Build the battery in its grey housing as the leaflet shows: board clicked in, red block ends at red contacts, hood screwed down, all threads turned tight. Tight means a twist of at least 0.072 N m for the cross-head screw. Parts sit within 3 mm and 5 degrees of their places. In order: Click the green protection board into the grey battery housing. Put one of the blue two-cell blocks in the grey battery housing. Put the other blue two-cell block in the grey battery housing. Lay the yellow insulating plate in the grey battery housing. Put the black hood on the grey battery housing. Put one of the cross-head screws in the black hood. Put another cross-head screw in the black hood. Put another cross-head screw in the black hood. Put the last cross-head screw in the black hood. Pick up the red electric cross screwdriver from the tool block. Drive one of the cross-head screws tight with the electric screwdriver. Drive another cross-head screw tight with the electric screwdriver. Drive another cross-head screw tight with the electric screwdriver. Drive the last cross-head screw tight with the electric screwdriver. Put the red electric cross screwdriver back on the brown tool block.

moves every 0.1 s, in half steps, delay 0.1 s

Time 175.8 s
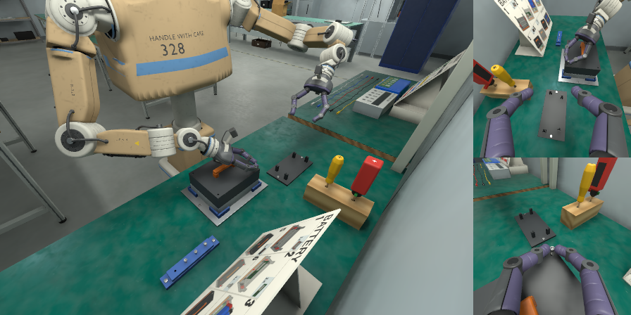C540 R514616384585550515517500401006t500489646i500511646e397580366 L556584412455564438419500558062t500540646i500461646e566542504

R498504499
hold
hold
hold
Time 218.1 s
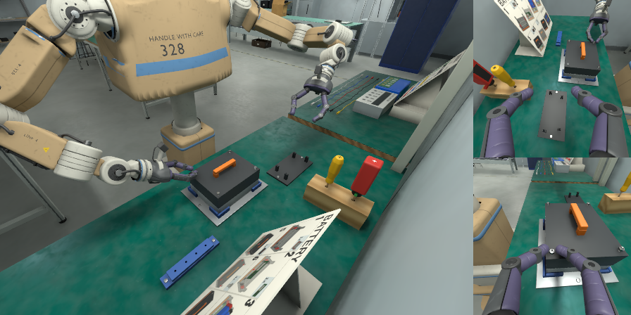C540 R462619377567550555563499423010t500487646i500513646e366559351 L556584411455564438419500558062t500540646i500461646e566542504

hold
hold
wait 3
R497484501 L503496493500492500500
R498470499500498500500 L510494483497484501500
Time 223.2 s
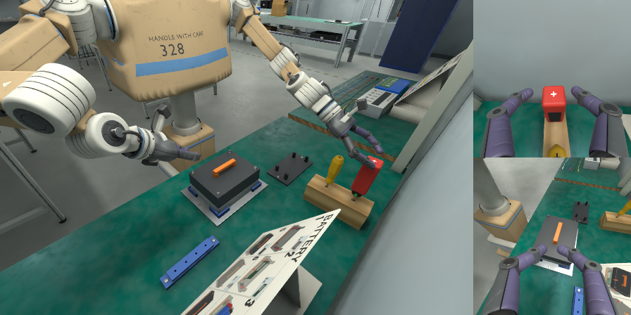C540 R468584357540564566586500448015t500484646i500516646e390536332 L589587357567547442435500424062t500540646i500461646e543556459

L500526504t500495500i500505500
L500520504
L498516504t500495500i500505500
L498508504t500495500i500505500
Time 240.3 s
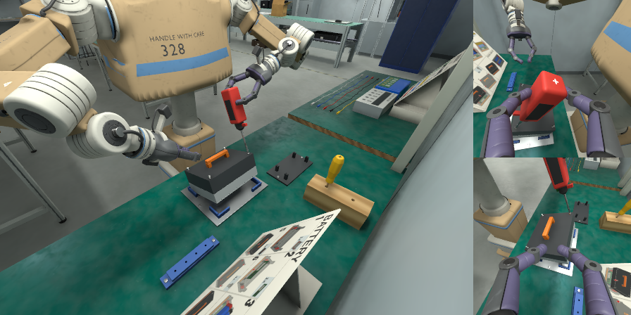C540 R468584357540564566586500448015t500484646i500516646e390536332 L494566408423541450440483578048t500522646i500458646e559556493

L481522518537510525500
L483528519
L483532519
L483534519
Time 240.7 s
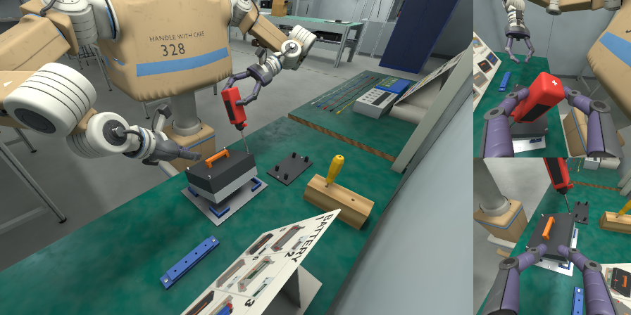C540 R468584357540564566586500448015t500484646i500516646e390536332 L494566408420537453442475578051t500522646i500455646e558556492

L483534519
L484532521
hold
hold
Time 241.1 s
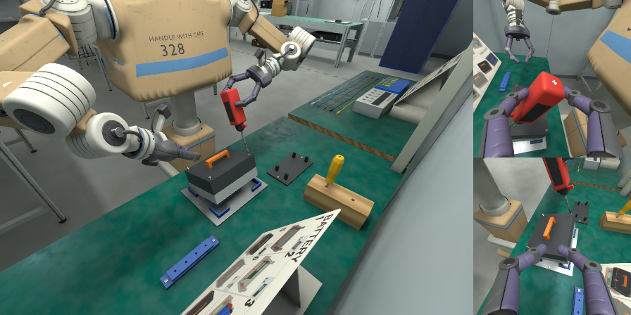C540 R468584357540564566586500448015t500484646i500516646e390536332 L494566408420537453442476578051t500523646i500455646e558557492

hold
L486528522536508518500
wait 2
R501502512498500499500t500490500i500510500
R505506519495502496500e496502500
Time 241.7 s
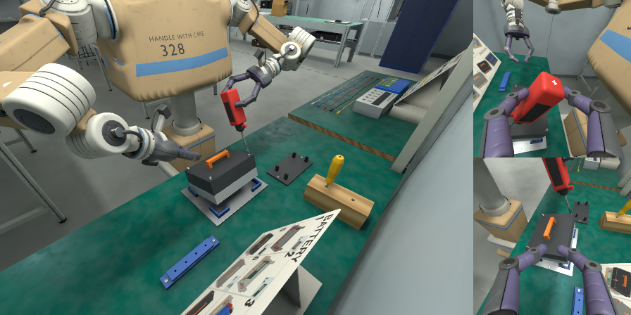C540 R468584357540564566586500448016t500483646i500516646e390536332 L494567408420537453443476578051t500522646i500455646e558557492

R510514533494506493500
R514522543493510490500
R516528553490512489500
R518530558489514486500
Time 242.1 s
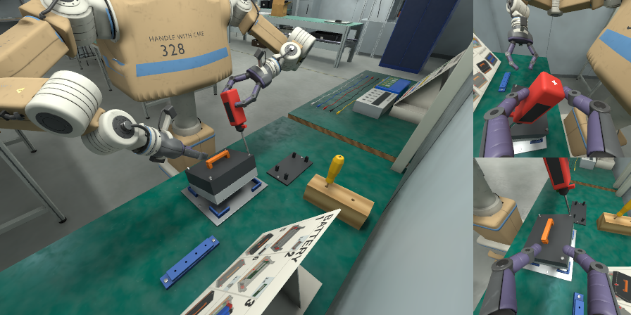C540 R471589364546565561583493445035t500474646i500525647e386539333 L494567408420537453443476579051t500522646i500455646e558557492

R519532561489514484500
R520532559489514484500
R518532558489514486500
R518532558489514486500
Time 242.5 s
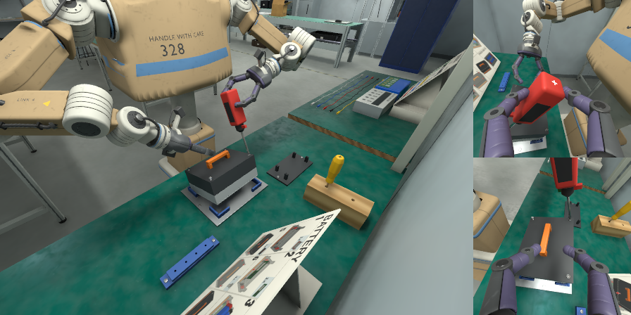C540 R476597376558564550576480438035t500474646i500526647e380546337 L493567408420537453443476579051t500522646i500455646e558557492

R517530556490512487500
R516526548492510488500
R510520537493508490500
R505512524495506496500
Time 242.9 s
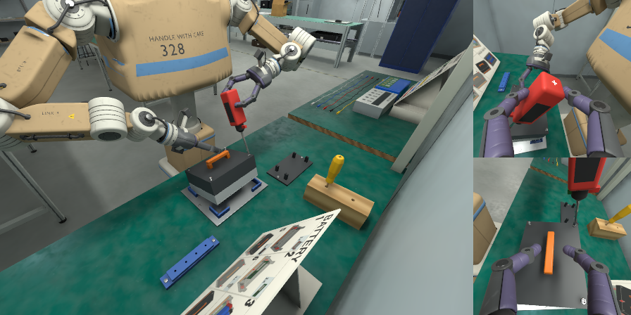C540 R480603386567561541568470434035t500474646i500526647e379555342 L493567408420537454443476579051t500522646i500455646e558557492

R502504514497504497500
hold
hold
hold
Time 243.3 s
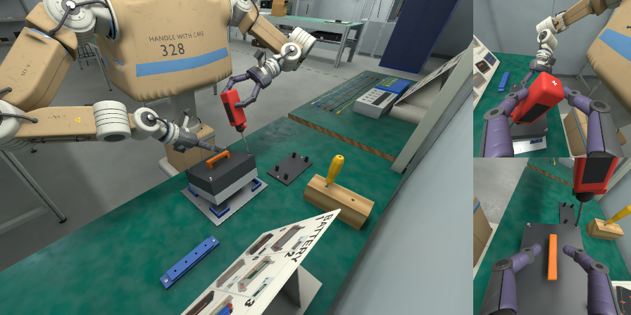C540 R480604388570561539566467432035t500474646i500526647e378558344 L493567408420537454444476579051t500522646i500455646e558557492

hold
R503502499
R509506495501500503500
R511506494
R510506493502500501500
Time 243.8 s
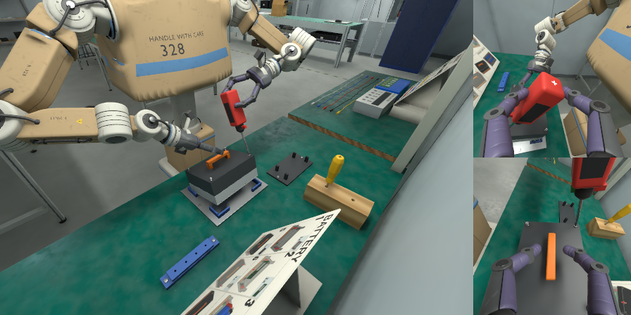C540 R482606387569561539566468432035t500474646i500526647e380558344 L493567408419537454444476579051t500522646i500455646e558557492

R505510498
R502516501t500505500i500495500
R498520504499500502500
R498518504t500505500i500495500
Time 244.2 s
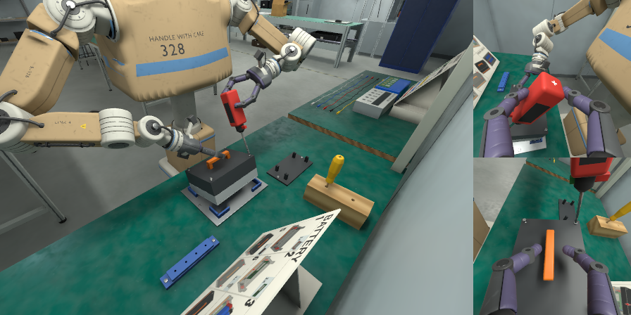C540 R483608386569561540567469432034t500475646i500525647e381559345 L493567408419537454444476579051t500522646i500455646e558557492

R498510504500500500500t500505500i500495500
Rt500505500i500495500
Rt500505500i500495500
Rt500505500i500495500
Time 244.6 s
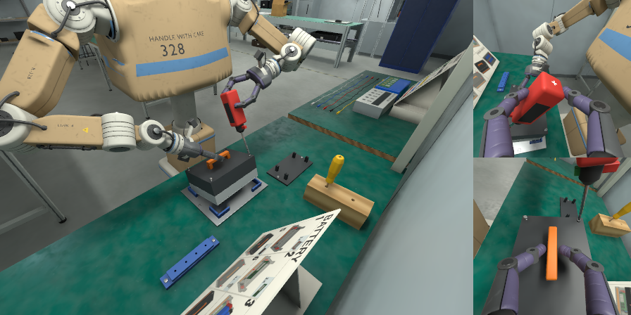C540 R483611386568561540567469432019t500482646i500518647e381561346 L493567408419537454444476579051t500522646i500454646e558557492

Rt500505500i500495500
Rt500505500i500497499
Rt500505500 Lt500473487i500545481
Rt500505500
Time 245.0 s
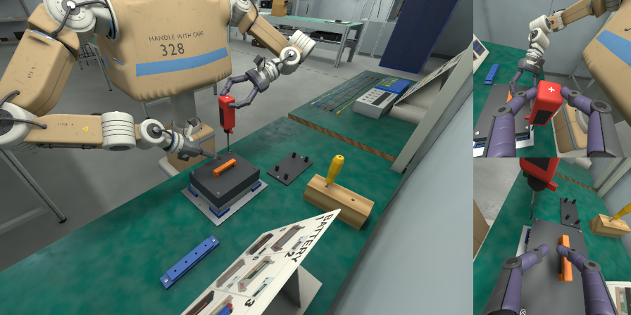C540 R482611386568561540567469432010t500488646i500515647e381561346 L491570411417538460447464577035t500521644i500470646e557557491

Rt500505500
Rt500502499i500495499
Rt500510495i500481493
Rt500502500i500495500
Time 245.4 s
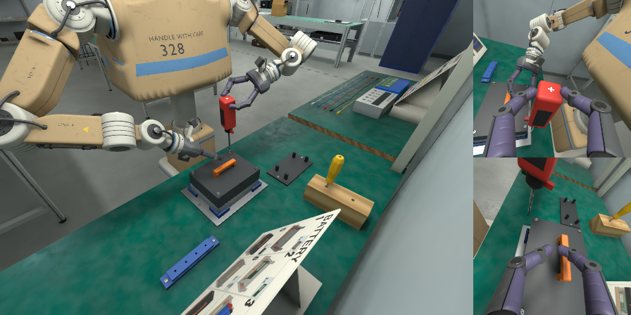C540 R483611386568561540567469432003t500494646i500514646e381561346 L492570410416537461448460575035t500521644i500469647e557557490

Ri500498501
Ri500498501
Ri500496500
Ri500495500
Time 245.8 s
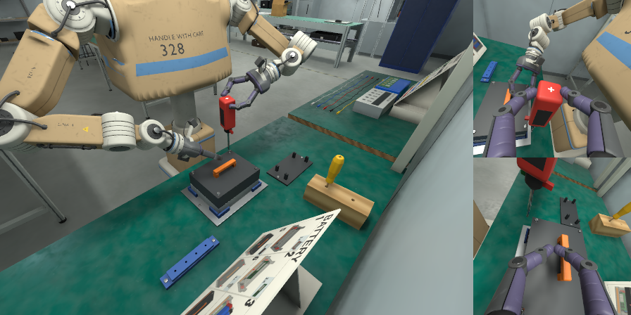C540 R483611386568561540567469432000t500495646i500509647e381561346 L492570410416537461448460575035t500521644i500469647e557557490

Rt500503499i500497499
R498498499t500507497i500491496
Rt500505498i500494497
hold
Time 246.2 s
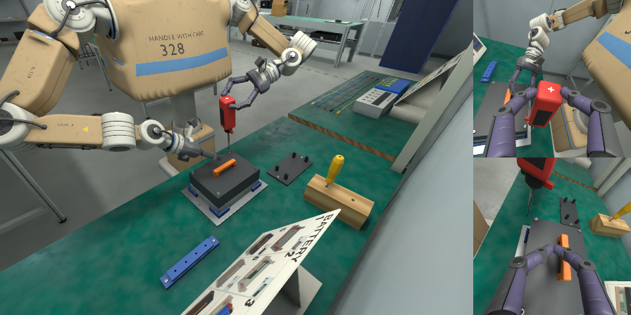C540 R482611386568561540567469432000t500495646i500508647e381560346 L492570410416537461448460575035t500521644i500469647e557557490

Ri500495498
hold
R498494504t500500499i500498498
R498488504504500500500t500486501i500511500
R498482504507502499500t500477501i500525501
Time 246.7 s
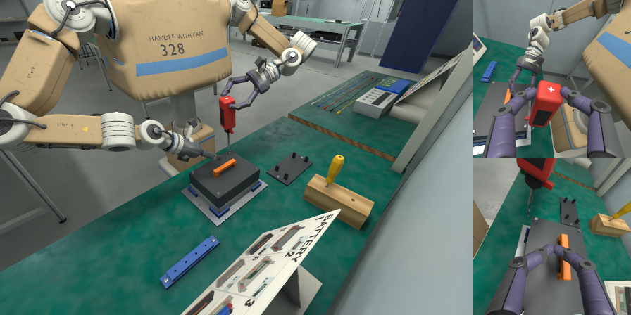C540 R482611386568561540567469432000t500495646i500508647e381560345 L492570410416537461448460575035t500521644i500469647e557557490

R495476507510504498500t500473500i500529500 Lt500474488i500545480
R493470510513504499500t500478499
R494466513516504498500e492488492
R493464516517504497500i500504500e489488495 Le503496499
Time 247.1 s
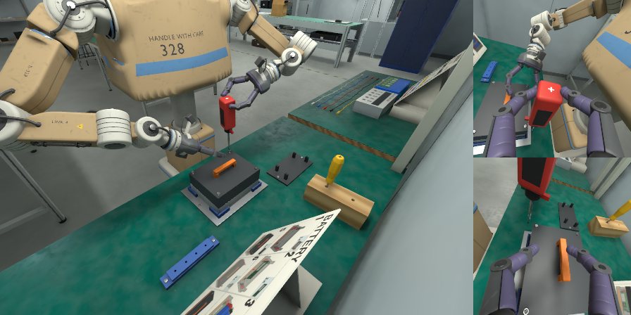C540 R482606387570558543565474428050t500467646i500534647e379559345 L492570410416537461448460575035t500521644i500469647e557557490

R491464520519506497500
R491462526519506497500
R492462529521506496500
R493466532521506496500
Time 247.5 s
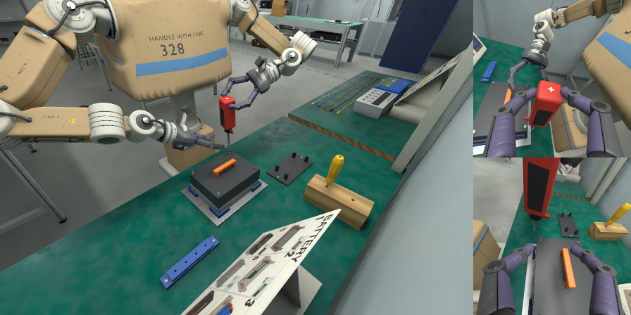C540 R480599390572551547562482423060t500461646i500538647e376557345 L492570410416537461448460575035t500521644i500469647e558557490

R494468533521506496500
R495472531521506498500
R498474530519506497500
R502478529519506497500
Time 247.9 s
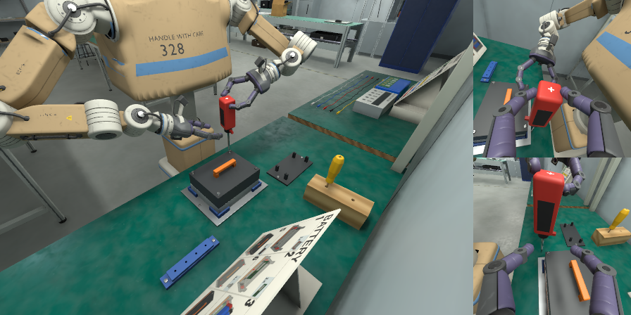C540 R479591398576541551558495418060t500461646i500538647e373558346 L492570410416537461448460575035t500521644i500469647e558557490

R504484526519504497500
R506490520514502498500
R508492517510502498500
R509494515
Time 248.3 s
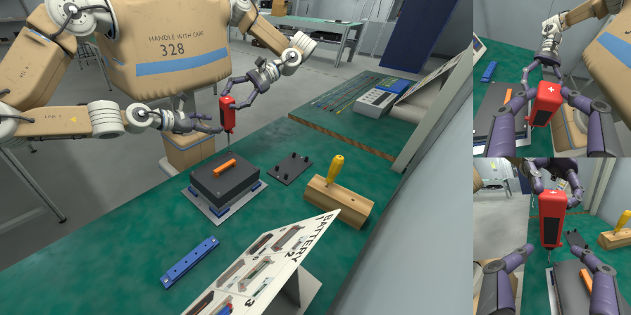C540 R480588403578533553555505416060t500461646i500538647e372561349 L492570410416538461448460575035t500521644i500469647e558557490

R506496511 Li500545479
R510496511
R520496515
R526496520
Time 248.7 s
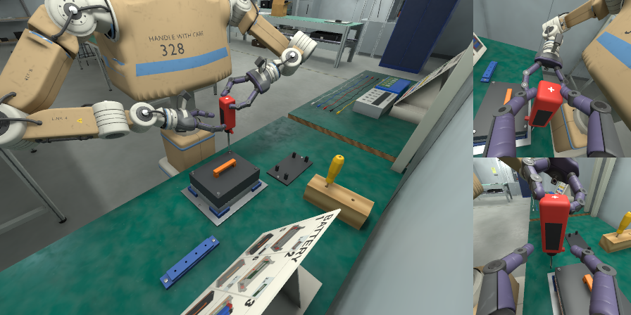C540 R482587405579532553554506416060t500461646i500538647e374563350 L492570410416538461448460575035t500521644i500469647e558557490

R528494521
R525494518t500505500i500495500
R518496514
R510496511t500505500i500495500
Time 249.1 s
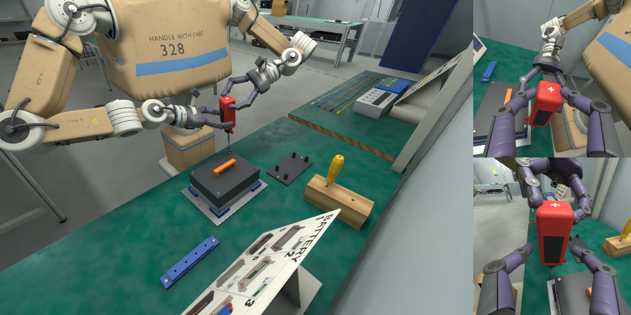C540 R488587409579531553554506416058t500462646i500537647e381567351 L492570410416537461448460575035t500521644i500469647e558557490

Rt500505500i500495500
R499498502t500505500i500495500
Rt500505500i500495500
Rt500505500i500495500
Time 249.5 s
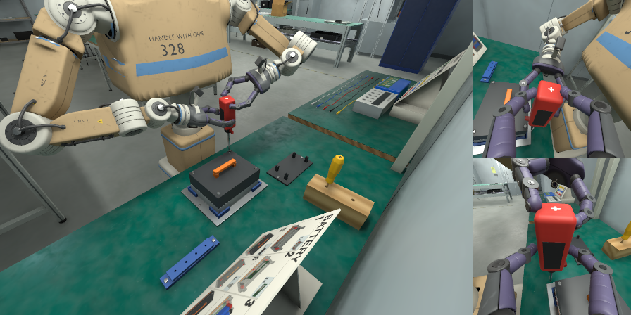C540 R490587410578532553554506416047t500468646i500532647e383568352 L492570410416537461448460575035t500521644i500469647e558557490

Rt500505500i500495500
Rt500501500i500499500
Rt500511497i500483495
Rt500522491i500467486
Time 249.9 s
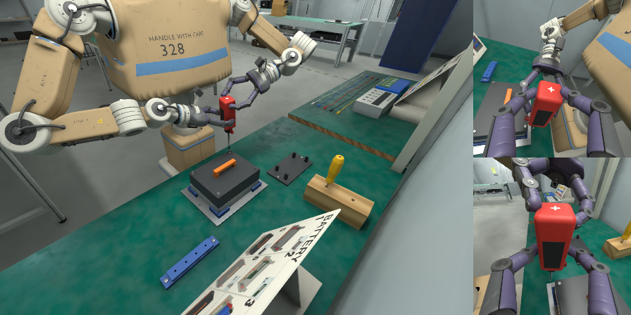C540 R490587410578532553554506416039t500472646i500528647e383568352 L492570410416537461448460575035t500521644i500469647e558557490

Rt500530486i500457478
Rt500529487
Rt500529487i500457478 Lt500475489i500545478
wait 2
L497504501t500487495i500525492
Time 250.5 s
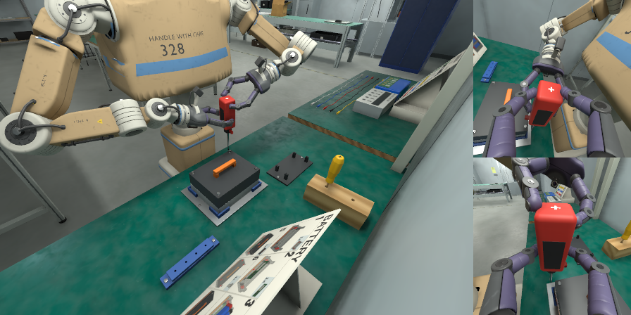C540 R490587410578532553554506416035t500475645i500527646e383568352 L492570410416537461448460575035t500521644i500469647e558557490

Lt500499500i500500501
L500502500t500502500i500498500
L501500498t500503500i500496500
Lt500512500i500491499
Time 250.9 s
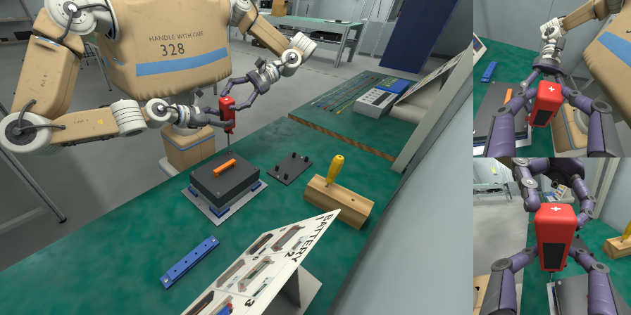C540 R490587410578532553554506416035t500475645i500527646e383568352 L492571410416537461448460575039t500523645i500468647e557557489

L500500500t500514500i500492499
L499502502496502494500t500513501i500498500
L499504502491502490500t500505501
L498506504486502483500t500500501
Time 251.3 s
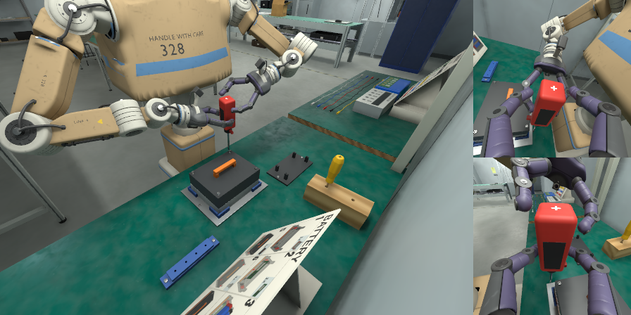C540 R490587410579532553554506416035t500475645i500527646e383568352 L492572409416538461448460575059t500536645i500461646e557557489

L498508504482504477500t500498500
L498510504479506473500
L498510504481504474500
L498508504485502480500
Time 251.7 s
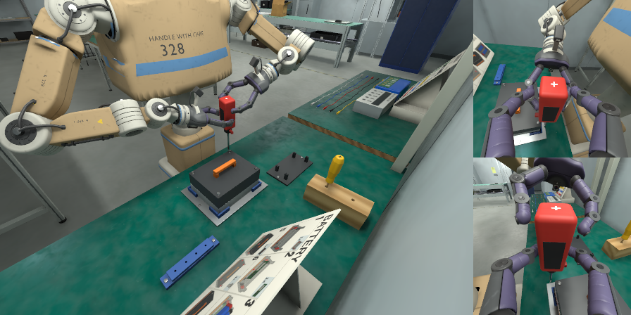C540 R490587410578532553554506416035t500475645i500527646e383568352 L492574410422546459445480581058t500538646i500463647e558556489

L498504504489502486500
L498500504493502490500
L499498502
L499498502500500500500
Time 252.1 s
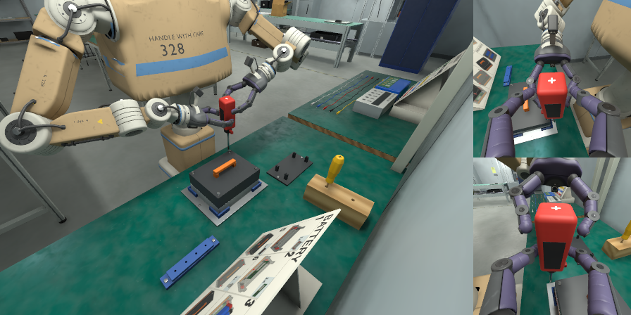C540 R490587410578532553554506416035t500475645i500527646e383568352 L492576410427551455445494583058t500537646i500463647e559555490

Lt500495500i500505500
hold
Lt500495500i500505500
Lt500495500i500505500
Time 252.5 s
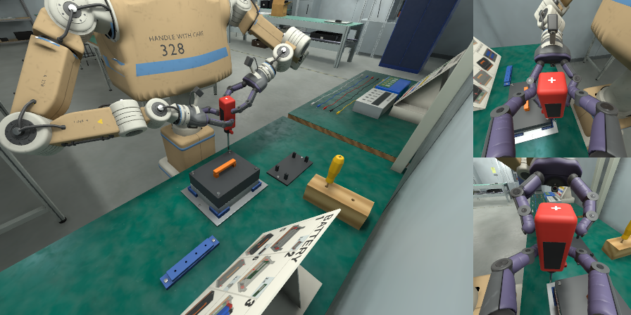C540 R490587410578532553554506416035t500475645i500527646e383568352 L493576410427551455445494583050t500533646i500466647e559555490

Lt500495500i500505500
Lt500495500i500506500
Lt500495500i500506500
Lt500501500i500506500
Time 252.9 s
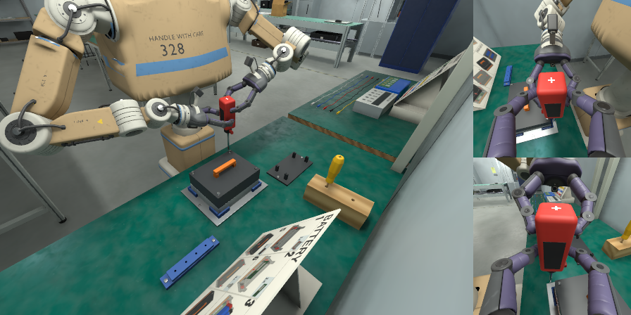C540 R490587410579532553554506416035t500475645i500527646e383568352 L493576410427551456445494583040t500529646i500472647e559555490

Lt500494499i500509498
Lt500482494i500525491
Lt500471488i500538481
Lt500469486i500541478
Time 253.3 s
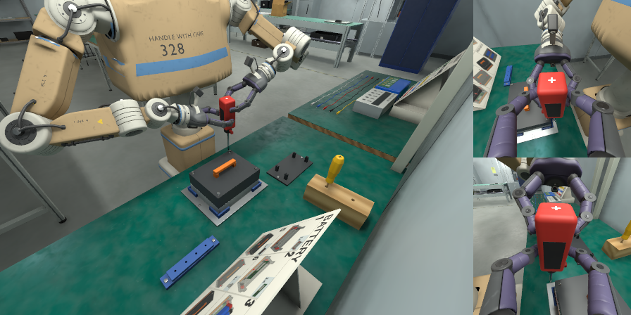C540 R490587410578532553554506416035t500475645i500527646e383568352 L493576410427551456445494583036t500527646i500475647e559555490

Lt500469487i500542478
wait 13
L497498501
hold
hold
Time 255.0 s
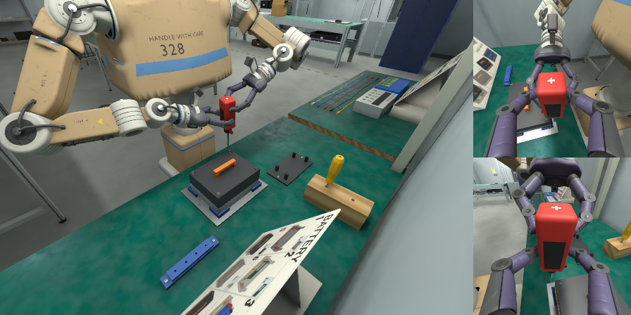C540 R490587410579532553554506416035t500475645i500527646e383568352 L492576410427551455445494583035t500526645i500475646e558555490

hold
Rt500515495i500476492
Rt500501500i500499500
Rt500498500i500502500
Rt500496500i500503500
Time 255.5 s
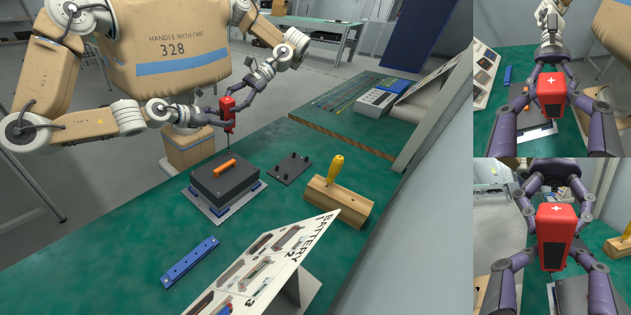C540 R490587410579532553554506416036t500474645i500528646e383568352 L492576410427551455445494583035t500526645i500475646e558556490

Rt500490500i500508500
Rt500490500i500509500
Ri500506500
Ri500502500
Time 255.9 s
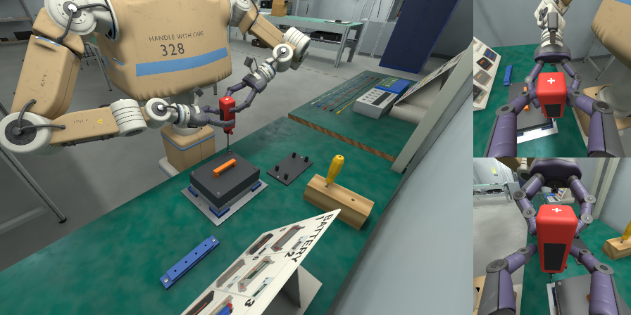C540 R490587410579532553554506416053t500466645i500535647e383568352 L492576410427551456445494583035t500526645i500475646e558556490

R499498502t500500501
hold
hold
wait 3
R496498500
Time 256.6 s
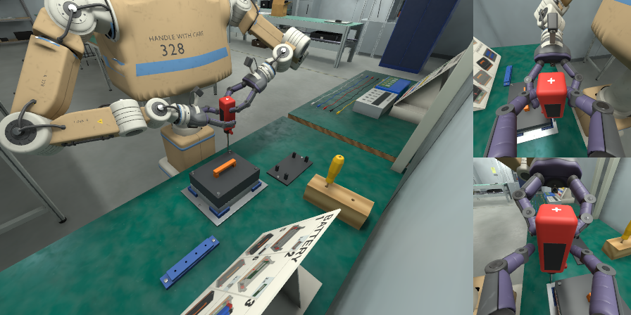C540 R490587410579532553554506416057t500463646i500537647e383568352 L492576410427551456445494583035t500526645i500475646e558556490

R489498495
R477500488
R465500480
R457500473 L497496501
